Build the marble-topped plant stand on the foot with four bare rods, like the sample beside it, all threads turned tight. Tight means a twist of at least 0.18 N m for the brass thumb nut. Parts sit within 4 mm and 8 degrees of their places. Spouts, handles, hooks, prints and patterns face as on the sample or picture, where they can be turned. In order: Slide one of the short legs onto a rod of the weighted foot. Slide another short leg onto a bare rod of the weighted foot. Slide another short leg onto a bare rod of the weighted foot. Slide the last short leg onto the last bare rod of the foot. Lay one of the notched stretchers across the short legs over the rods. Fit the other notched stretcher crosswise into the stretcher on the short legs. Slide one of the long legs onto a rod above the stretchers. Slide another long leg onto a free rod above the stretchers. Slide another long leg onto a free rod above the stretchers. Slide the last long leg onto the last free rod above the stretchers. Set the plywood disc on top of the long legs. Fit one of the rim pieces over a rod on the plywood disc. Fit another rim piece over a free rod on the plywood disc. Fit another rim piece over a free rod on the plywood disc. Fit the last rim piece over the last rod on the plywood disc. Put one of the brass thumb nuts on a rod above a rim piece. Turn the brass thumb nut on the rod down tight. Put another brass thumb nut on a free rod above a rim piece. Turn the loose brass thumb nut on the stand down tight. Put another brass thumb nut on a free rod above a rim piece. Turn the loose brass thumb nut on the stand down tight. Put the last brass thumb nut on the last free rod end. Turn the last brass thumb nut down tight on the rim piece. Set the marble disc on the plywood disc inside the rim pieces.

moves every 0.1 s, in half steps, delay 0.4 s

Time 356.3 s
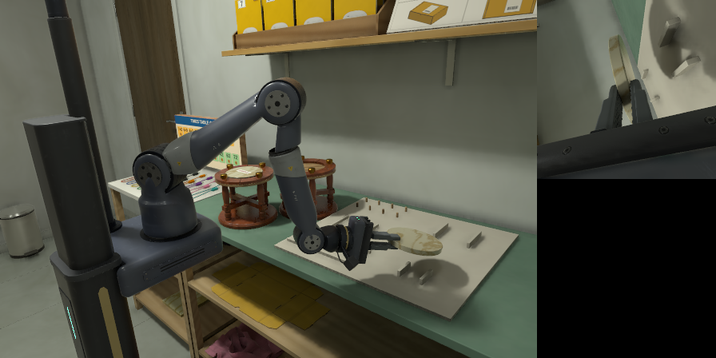C517 R571612474598519509481598498014e503515473

R459454596501514498500
R459458596500514496500
R459458596500514496500
R457460595502514497500
R457462595502514497500
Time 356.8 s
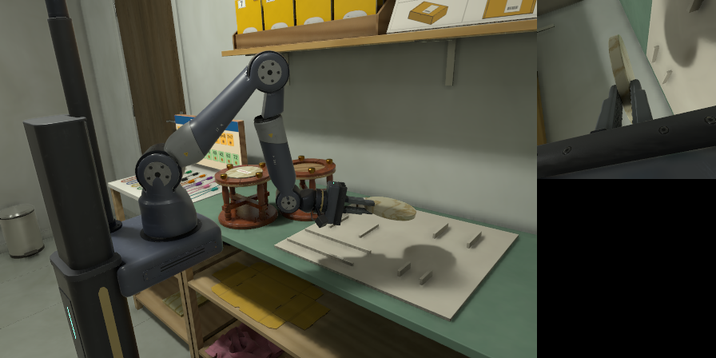C517 R561598498598520494480598501014e493502502

R459464596499514497500
R459464599499514497500
R459468596502516497500
R456470597502516497500
R456472597500514496500
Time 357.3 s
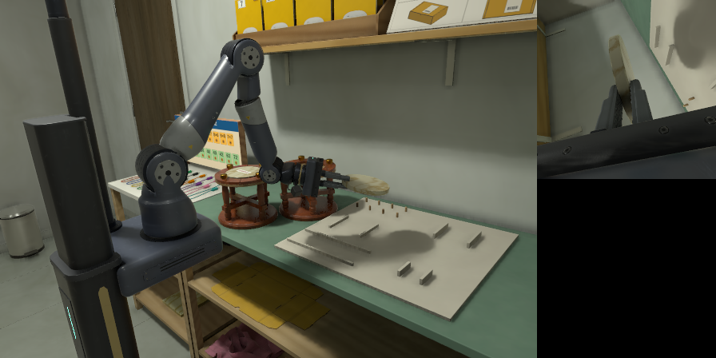C517 R550589524596520480481598504014e475495525

R456474597499514497500
R457476595499516497500
R458478598500516496500
R457480600500514496500
R458484598499514497500
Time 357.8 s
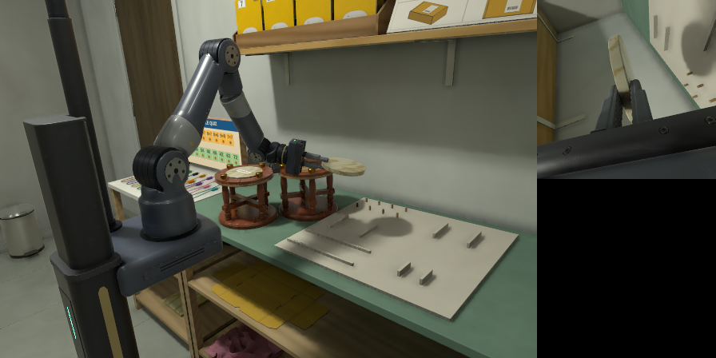C517 R538581551592519466482598507014e461495540

R458488598499516497500
R458496598499516497500
R458506598500514496500
R462520587500512496500
R468534572499510497500
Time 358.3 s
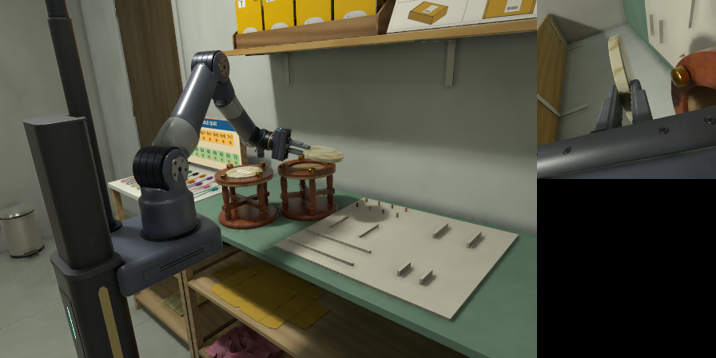C517 R526577578585520451482598509014e453506554

R481536545499506497500
R494532519
R502516501500500496500
hold
hold
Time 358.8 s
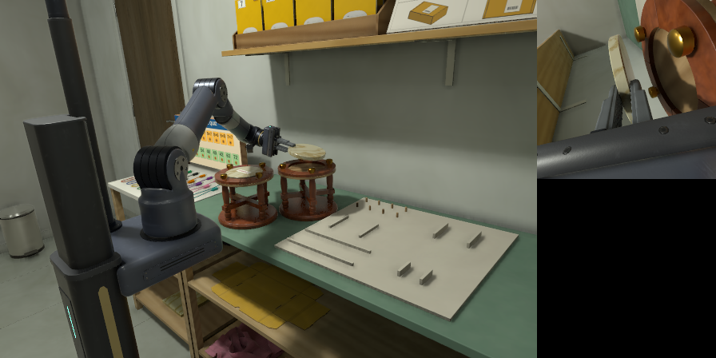C517 R515584602578520440484598512014e449528568

R502494497498500496500
hold
hold
R501500498
R501506498
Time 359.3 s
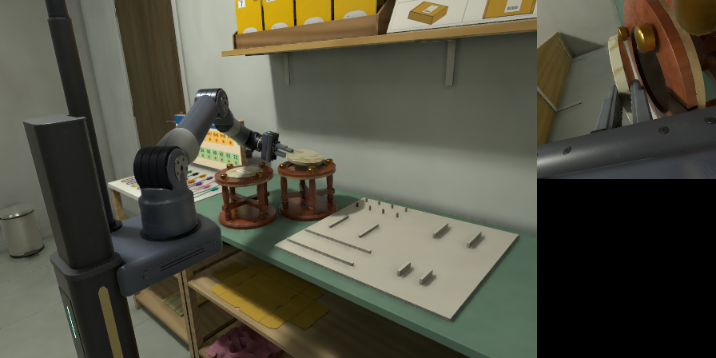C517 R515587603578519440484598511014e449530569

R502508497
R500508496
R499508497
R499508497
R499506497
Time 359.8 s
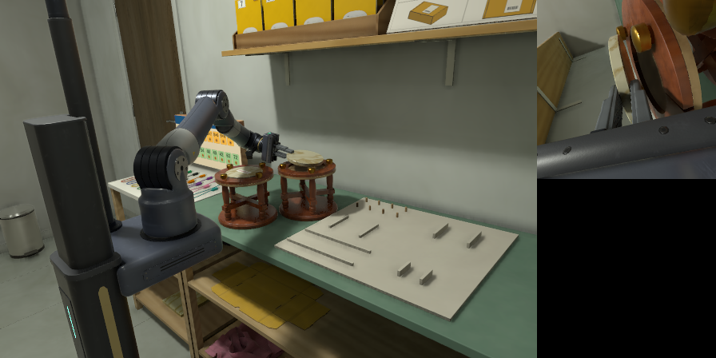C517 R516589603578519440485598511014e450532569

R500506496
R499506497
hold
hold
hold
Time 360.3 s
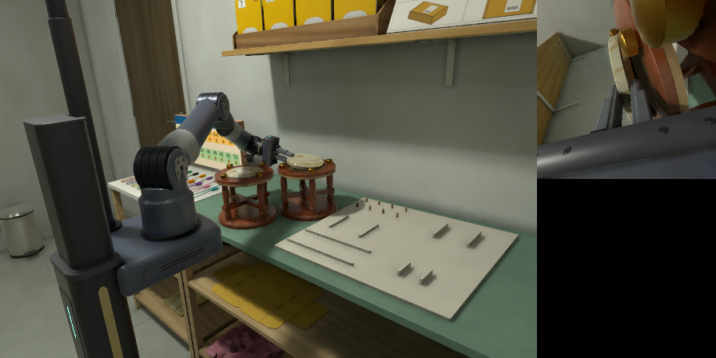C517 R516592603578519440485598512014e450534570

hold
R500496496
R501498494
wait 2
R500496496
hold
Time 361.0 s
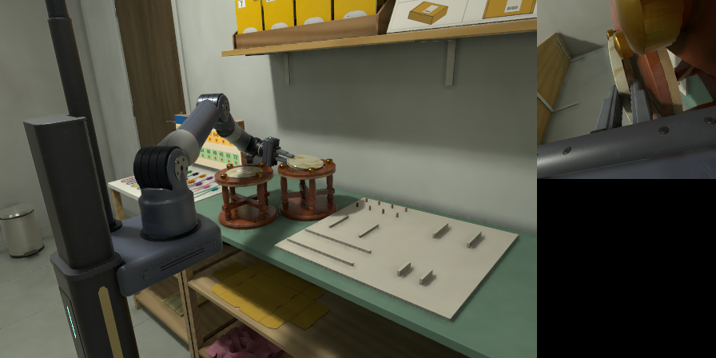C517 R516593603578519440484598511014e450534570

R500496496500500500510
R501496498500500500506
hold
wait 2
R497498498
R492498502
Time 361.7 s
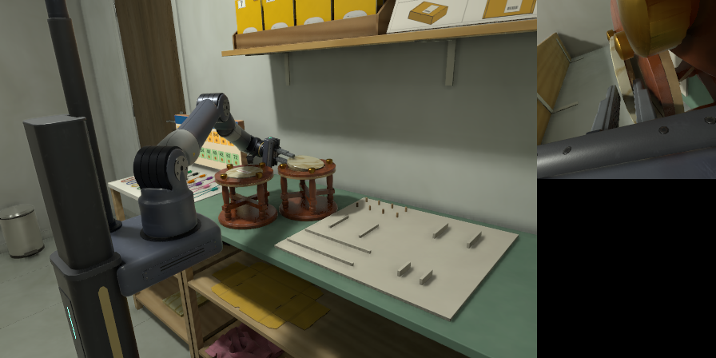C517 R516593603578519440484598511020e450534570

R487498506
R483498509
R483496509
R482496511
R482496511
R485496510
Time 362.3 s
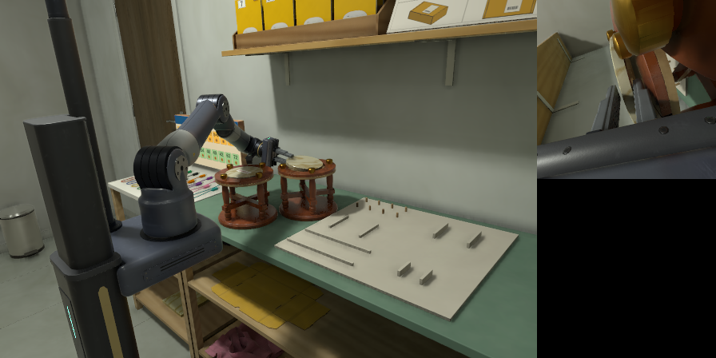C517 R514593604578519440485598511020e449536571

R485494510
R487492506
R500494504
R511494502
R515498497
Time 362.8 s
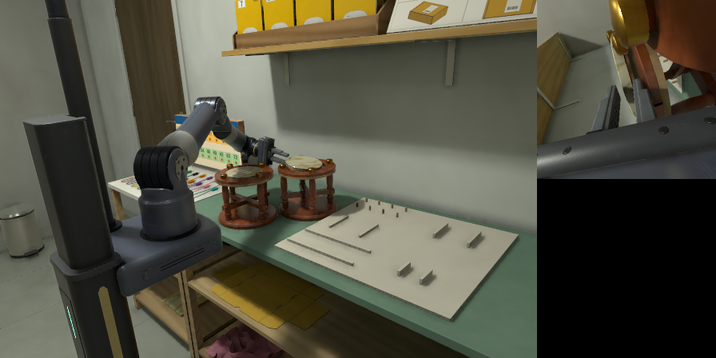C517 R510593607578519440485598511020e446537572

R514496492
R513498489
R512498486
R511498488
R510498490
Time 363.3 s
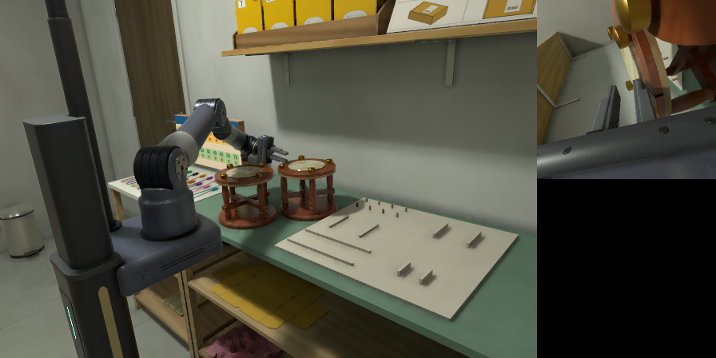C517 R511592609578519440485598511020e447538572

hold
hold
hold
hold
R487490506
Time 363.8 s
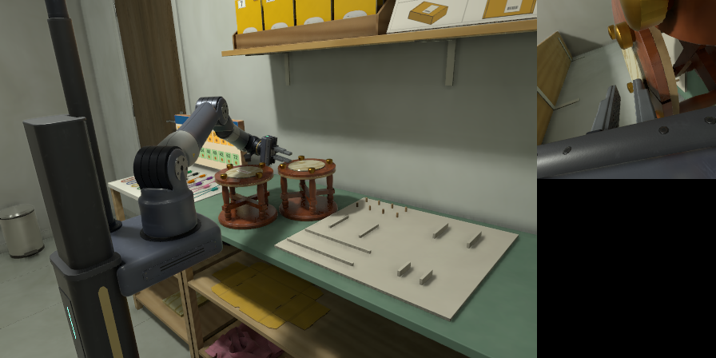C517 R514592606578519440485598511020e449537571

R475480516
R466462522
R465446524500500500540
R469434522500500500540
R475428516500502500540
R482424511500502500538
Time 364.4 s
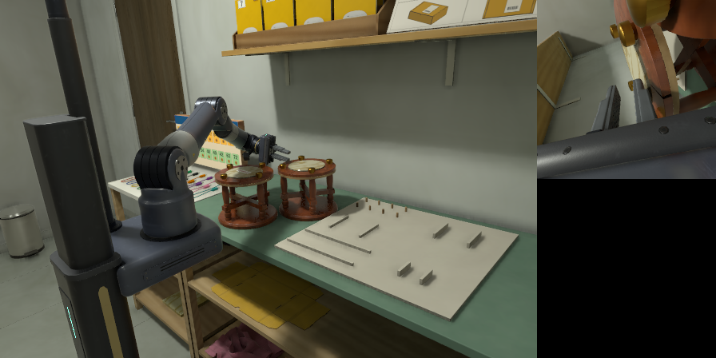C517 R510589609578519440485598511020e446536572

R487424506
R492436502
R496454500
R498476499
hold
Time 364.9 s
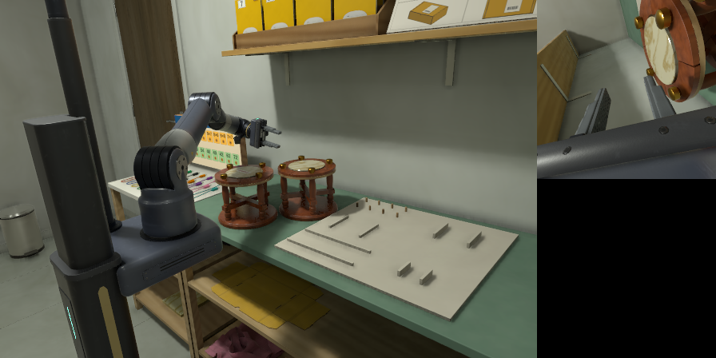C517 R503569615578519440485598511059e442531571

hold
hold
hold
hold
hold
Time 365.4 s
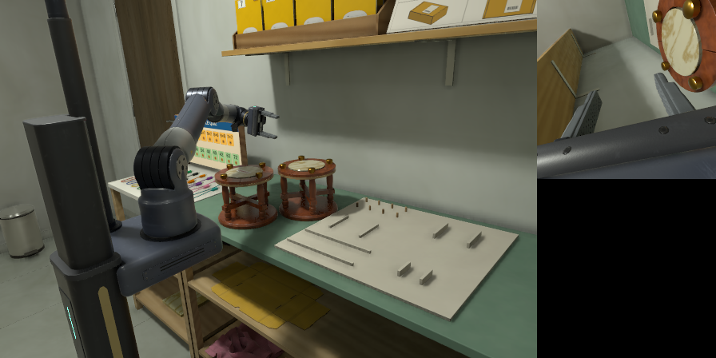C517 R503563615577519440485598511070e442529570

hold
hold
hold
hold
hold
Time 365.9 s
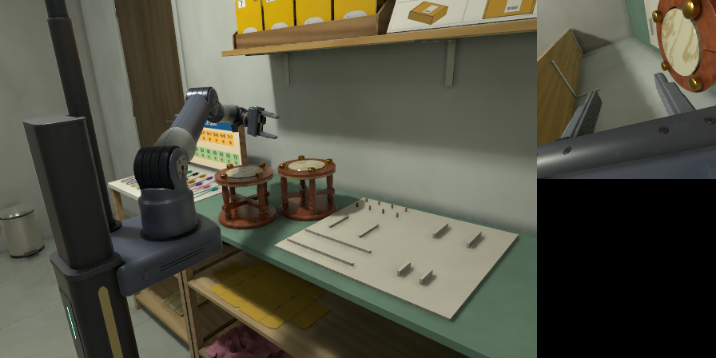C517 R503563615578519440485598511070e442529570

hold
hold
hold
hold
hold
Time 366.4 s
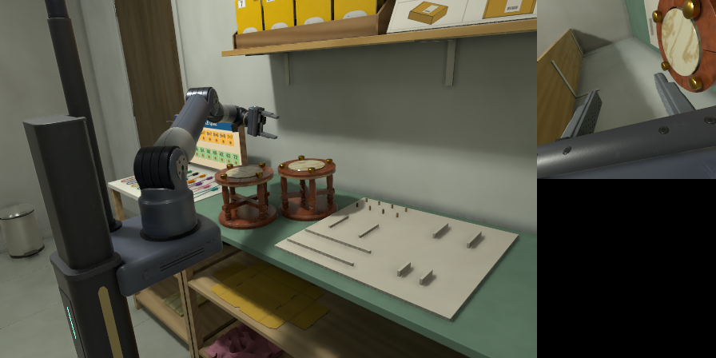C517 R503563615578519440485598511070e442529570

done
